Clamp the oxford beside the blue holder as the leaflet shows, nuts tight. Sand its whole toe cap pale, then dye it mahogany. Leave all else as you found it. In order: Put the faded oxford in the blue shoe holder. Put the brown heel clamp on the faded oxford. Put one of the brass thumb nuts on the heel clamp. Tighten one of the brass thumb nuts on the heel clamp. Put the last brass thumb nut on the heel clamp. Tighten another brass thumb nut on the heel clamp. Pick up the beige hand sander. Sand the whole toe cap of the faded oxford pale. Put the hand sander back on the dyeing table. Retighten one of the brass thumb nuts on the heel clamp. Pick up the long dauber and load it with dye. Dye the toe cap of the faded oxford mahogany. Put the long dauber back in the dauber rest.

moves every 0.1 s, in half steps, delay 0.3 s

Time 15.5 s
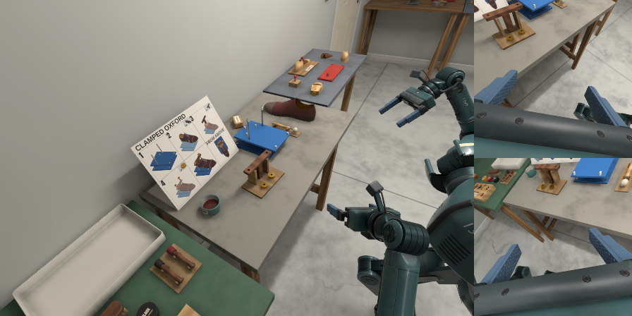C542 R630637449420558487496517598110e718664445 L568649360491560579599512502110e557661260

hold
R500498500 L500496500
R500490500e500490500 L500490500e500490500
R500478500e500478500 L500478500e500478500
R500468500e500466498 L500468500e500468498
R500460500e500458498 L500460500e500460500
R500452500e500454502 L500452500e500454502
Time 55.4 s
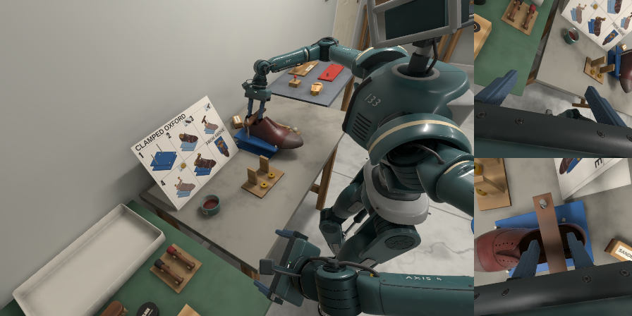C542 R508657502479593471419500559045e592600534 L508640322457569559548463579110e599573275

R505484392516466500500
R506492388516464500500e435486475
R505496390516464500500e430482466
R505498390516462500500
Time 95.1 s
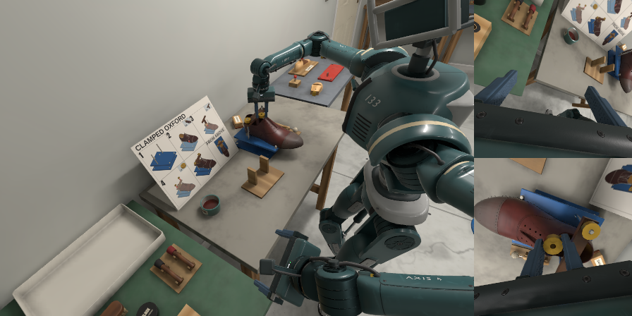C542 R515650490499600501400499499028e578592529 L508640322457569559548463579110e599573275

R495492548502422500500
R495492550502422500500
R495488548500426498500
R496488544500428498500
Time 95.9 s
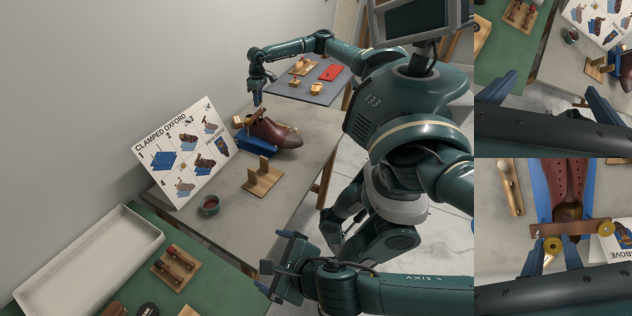C542 R513646511500600500458500409028e585592532 L508640322457569559548463579110e599573275

R499514510500482500500e500496500
R499520504
hold
R500504500
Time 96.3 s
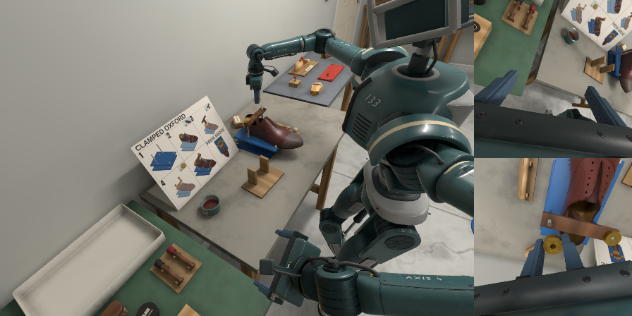C542 R512646516500600501487501401028e586591532 L508640322457569559548463579110e599573275

hold
hold
R508504499500494500500
R516506498500488500500
R521506497500482500500
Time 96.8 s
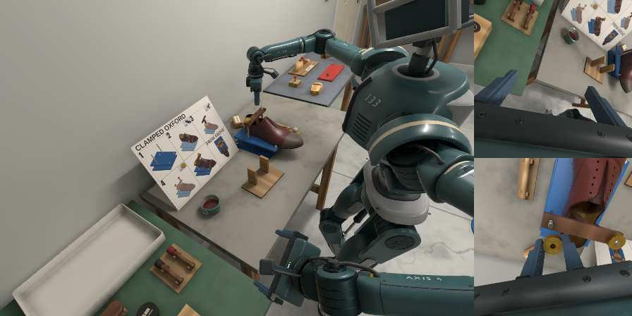C542 R513648516500600501487501401028e586592532 L508640322457569559548463579110e599573275

R523506495500480500500
R517508496498486500500
R508510499498494500500
R504510501500498500500
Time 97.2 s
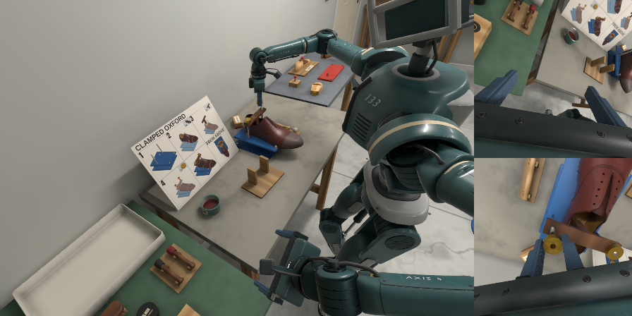C542 R517650516500600501499501400028e589592533 L508640322457569559548463579110e599573275

R502512500
R500514500
R500516500
R500514500
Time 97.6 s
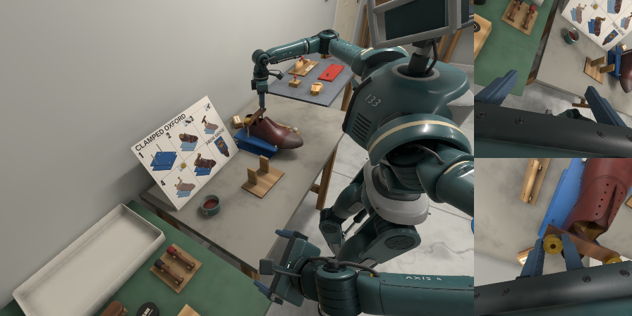C542 R518652516500600500502500400028e590593534 L508640322457569559548463579110e599573275

R500510500
R500506500
hold
hold
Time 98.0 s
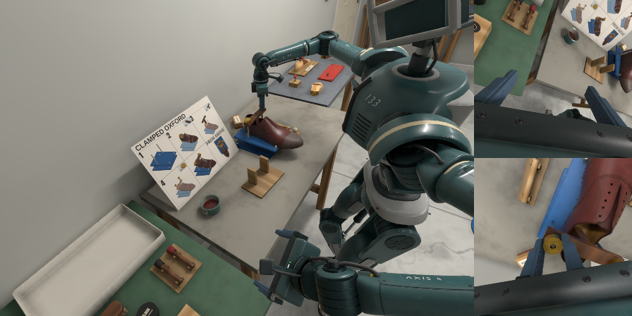C542 R518655516500600500502500400028e590594534 L508640322458569559548463579110e599573275

R500502500500550500500
R500502500500598500500
R500502500500616500500
R500502500500618500500e498494498
R500502500500618500500
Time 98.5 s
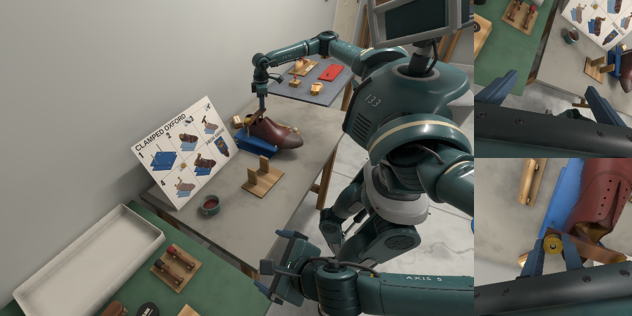C542 R518655516500600500487500401028e590594534 L508640322457569559548463579110e599573275

R500502500500618500500
R500502500500620500500
R498502500500620500500
R500502500500620500500
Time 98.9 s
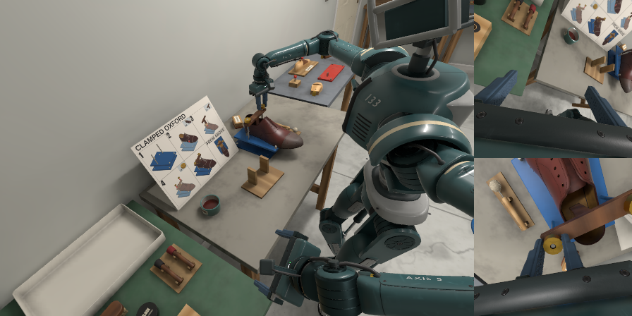C542 R518655515500600500411500455028e590594534 L508640322457569559548463579110e599573275

R500502502500616500500
R500502502500618500500e502498500
R500504502500620500500
R500504502500620500500
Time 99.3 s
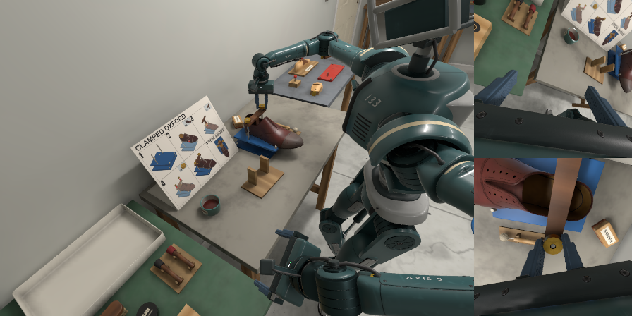C542 R518655515500600500409500541028e590595534 L508640322457569559548463579110e599573275

R500504502500618500500e500496500 Le502500500
R500504502500618500500
R500504502500618500500
R500504502500618500500
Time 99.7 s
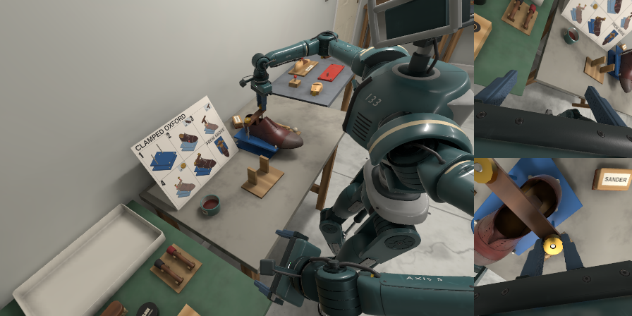C542 R517655516500600500464500593028e590595534 L508640322457569559548463579110e599573275

R502504502500618500500
R502504502500620500500
R502504500500618500500e502496498
R502504500500620500500
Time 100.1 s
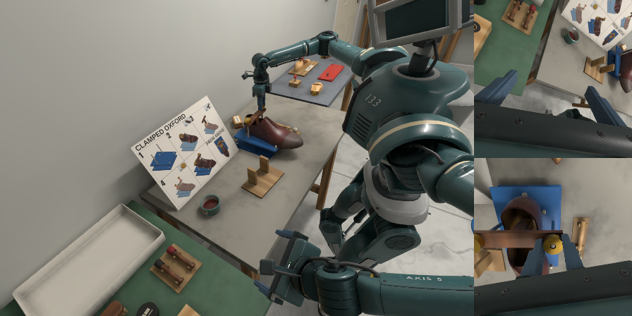C542 R517655516500600500558500581028e590595534 L508640322457569559548463579110e599573275

R502504500500620500500
R502504500500618500500
R502504500500618500500
R502504500500618500500e498496498
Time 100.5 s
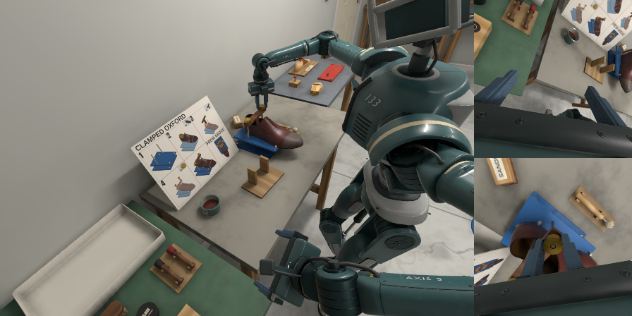C542 R518655516500600500599500517028e590594534 L508640322457569559548463579110e599573275

R502504500500612500500
R502504500500570500500
R500504500500526500512
hold
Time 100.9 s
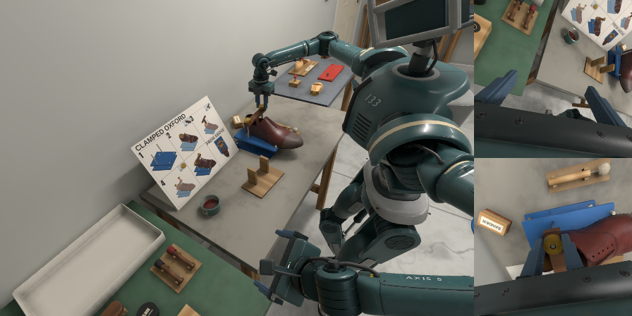C542 R518655516500600500575500434028e590594534 L508640322457569559548463579110e599573275

hold
hold
R500498500500490500500
R500498500500450500500
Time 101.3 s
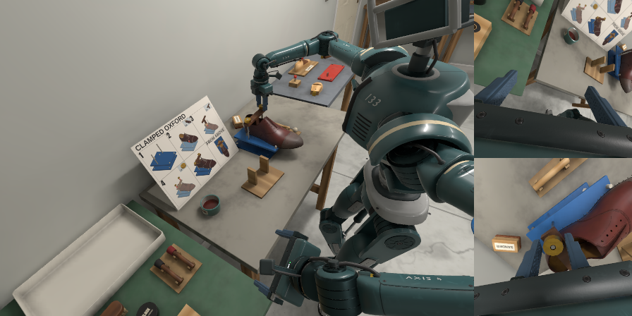C542 R518656516500600500551500414040e590594534 L508640322457569559548463579110e599573275

R500500500500406500500
R500500500500386500500
R500500500500384500500e498496498
R500500500500382500500
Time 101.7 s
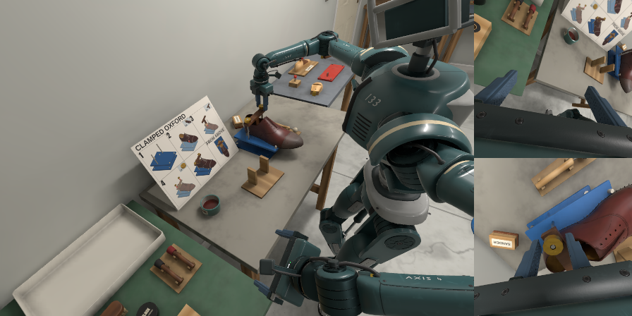C542 R518655516500600500564500423040e590594534 L508640322457569559548463579110e599573275

R498500500500380500500
R500500500500380500500
R500500500500382500500
R500500500500382500500e500494498
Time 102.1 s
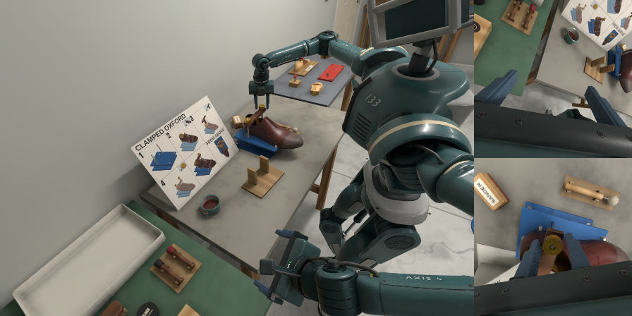C542 R518655516500600500600500499040e590594534 L508640322457569559548463579110e599573275

R500500500500382500500
R500500500500382502500
R500500500500382500500
R500500500500382500500
